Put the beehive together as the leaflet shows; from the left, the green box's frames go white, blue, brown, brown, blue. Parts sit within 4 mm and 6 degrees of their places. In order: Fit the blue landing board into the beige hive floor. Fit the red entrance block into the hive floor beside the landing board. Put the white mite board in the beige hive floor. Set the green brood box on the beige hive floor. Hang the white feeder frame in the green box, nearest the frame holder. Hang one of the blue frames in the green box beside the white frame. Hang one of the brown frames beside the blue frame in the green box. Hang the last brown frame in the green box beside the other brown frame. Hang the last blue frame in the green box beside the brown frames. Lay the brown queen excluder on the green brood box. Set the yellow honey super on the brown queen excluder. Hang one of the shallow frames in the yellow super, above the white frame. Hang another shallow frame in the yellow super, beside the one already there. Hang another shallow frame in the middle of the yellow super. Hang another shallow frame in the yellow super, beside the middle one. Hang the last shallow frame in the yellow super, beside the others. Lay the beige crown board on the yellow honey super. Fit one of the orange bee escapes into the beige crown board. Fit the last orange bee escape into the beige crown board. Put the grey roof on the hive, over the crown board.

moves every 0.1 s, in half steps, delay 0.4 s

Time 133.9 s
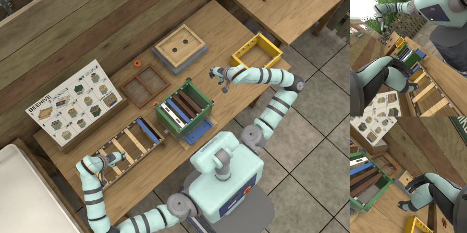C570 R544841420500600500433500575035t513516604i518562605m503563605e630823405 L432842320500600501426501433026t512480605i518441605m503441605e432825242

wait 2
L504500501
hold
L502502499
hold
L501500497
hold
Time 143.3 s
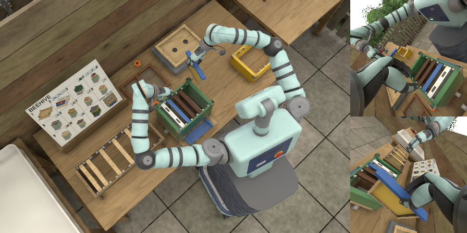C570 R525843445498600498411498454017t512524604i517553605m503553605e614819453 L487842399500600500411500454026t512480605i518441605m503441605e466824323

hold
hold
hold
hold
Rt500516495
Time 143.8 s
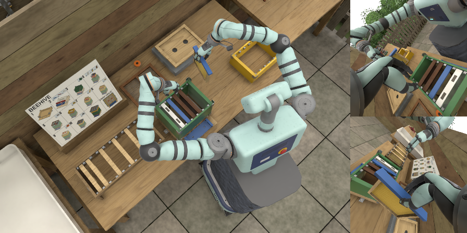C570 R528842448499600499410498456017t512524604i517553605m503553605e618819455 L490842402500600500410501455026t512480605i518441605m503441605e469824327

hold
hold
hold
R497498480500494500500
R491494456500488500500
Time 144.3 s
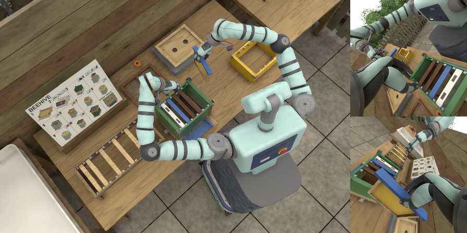C570 R528843448499600499410498456017t512524604i517553605m503553606e618819455 L490842403500600500410500456026t512480605i518441605m503441605e469824328

R485490431502482499500
R480490412502476499500
R478498406500476500500
R480510412500476500500
R487532432500482500500
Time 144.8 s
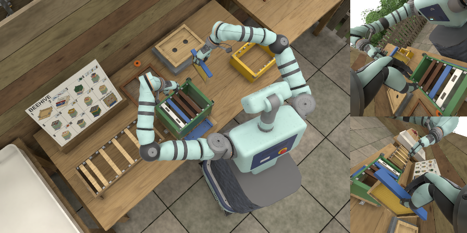C570 R526841439499600499414499448017t511524604i517553605m503553606e615818453 L490842403500600500410500455026t512480605i518441605m503441605e469824327

R492550458498488501500e485524501
R497550480
R502538493
R503522497
R503510497
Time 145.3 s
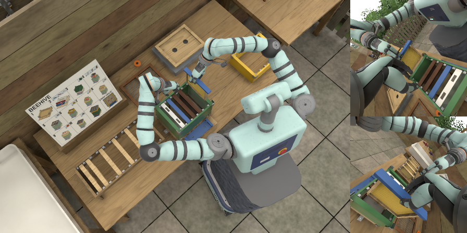C570 R521848419500600500426500433017t511524604i517553605m503553606e606821450 L490842403500600500410500456026t512480605i518441605m503441605e469824328

hold
hold
hold
R505518502501502502500t502515496m501493497
R505540502499504504500
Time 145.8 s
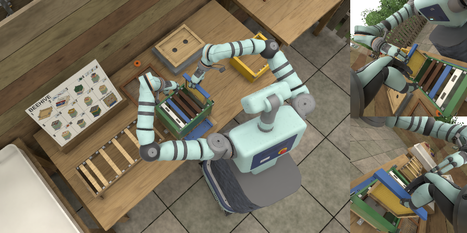C570 R521853418500600499426499433017t511524604i517553605m503553606e606824451 L490842403500600500410500455026t512480605i518441605m503441605e469824328

R504564501497502503500
R504584501
R504594499497500499500e499550511
R504590499497500497500
R504574499
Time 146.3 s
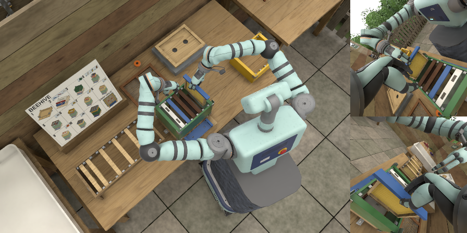C570 R521862419498600498425497434017t512523604i517552605m504553605e608830453 L490842403500600500410500455026t512480605i518441605m503441605e469824328

R503556497
R502536499t502517495
R502520499
R502508499
R502504499
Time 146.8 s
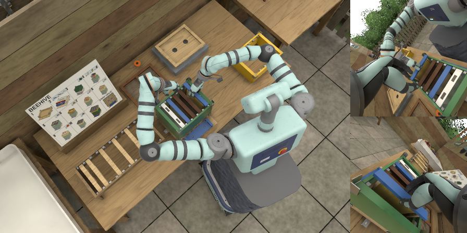C570 R522884419499600496425497434017t512523604i517552605m504553605e608842455 L490842403500600500410500455026t512480605i518441605m503441605e469824327

R501502502
hold
R500500500
R500500500
R502502499503500501500
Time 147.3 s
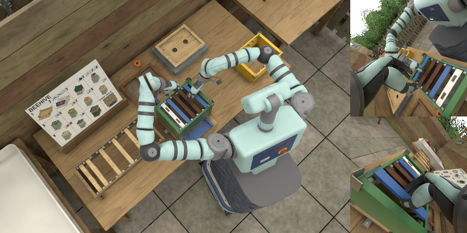C570 R521887419499600496425497434017t512523604i517552605m504553605e608844455 L490842403500600500410500455026t512480605i518441605m503441605e469824327

R502506499503500503500
R504508499503500503500
R504510499
R504512499501500502500
R504510499
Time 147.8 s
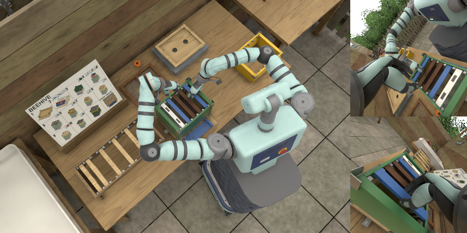C570 R521888419498600498425497434017t512523604i517552605m504553605e608845455 L490842403500600500410500455026t512480605i518441605m503441605e469824328

R504506499
R504504499
hold
hold
R502502499t502512497i500492498m500495499
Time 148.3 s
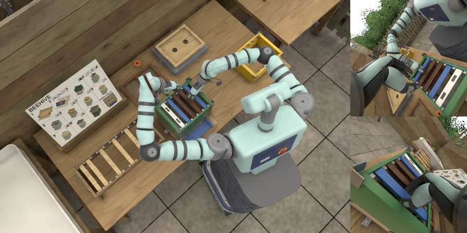C570 R521890419497600498425497434017t512523604i517552605m504553605e608846456 L490842403500600500410501455026t512480605i518441605m503441605e469824328

Rt501504499i500497499m500498499
Rt500499500i500501500m500501500
hold
Rt500498500i500501500m500502500
R504502501t500497500i500502500m500502500
Rt500495500i500503500m500503500
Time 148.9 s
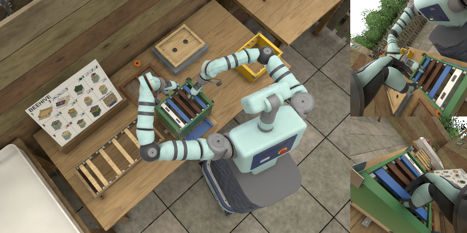C570 R521891419497600499425497434018t512523604i518553606m504554606e608846456 L490842403500600500410500455026t512480605i518441605m503441605e469824328

Rt500494500m500503499
Rt500493500
Rt500492501m500504500
R504498501t500491501
R504484501t500490501
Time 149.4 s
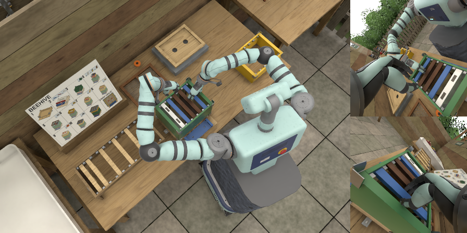C570 R521891419497600499425497434021t512523604i518557606m504556605e608846456 L490842403500600500410501455026t512480605i518441605m503441605e469824328

R504466501t500490501i500499500
R504452499t499491501m500500501
R502444499t500497500i500501499
R502444499t500504500m500499500
R501446497t501506500
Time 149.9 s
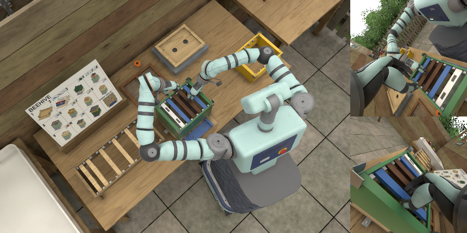C570 R521888419497600499425497434027t512519604i518558606m504559605e608844456 L490842403500600500410501455026t512480605i518441605m503441605e469824328

R501454497t501506500e498466494
R502466499
R502478499
R502490499
R502496499
